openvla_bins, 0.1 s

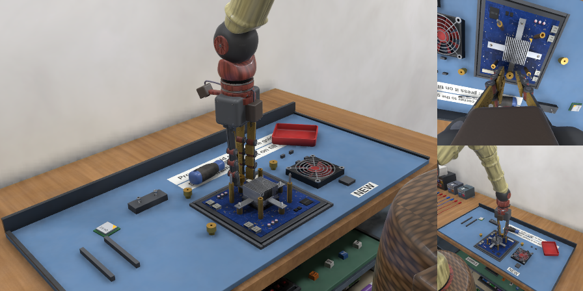R 44 56 1093, 4 90 44, -55 39 -74, 27. Camera 596, -4 -90 -43

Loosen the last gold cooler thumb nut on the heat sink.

128 128 128 128 128 128 16
